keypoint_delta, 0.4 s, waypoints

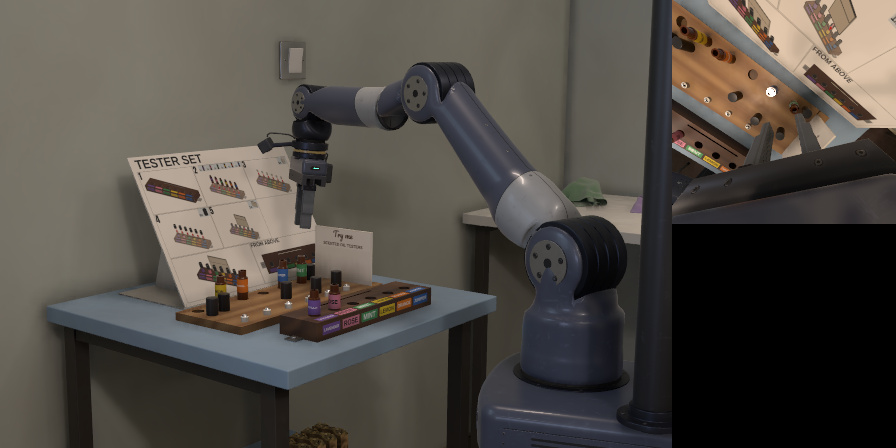R -64 300 1839, -10 99 -3, -26 1 97, 34. Base. Camera 1240, 0 16 99, 100 0 0

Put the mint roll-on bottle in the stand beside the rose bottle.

R495537519507501501495500497 B500500500
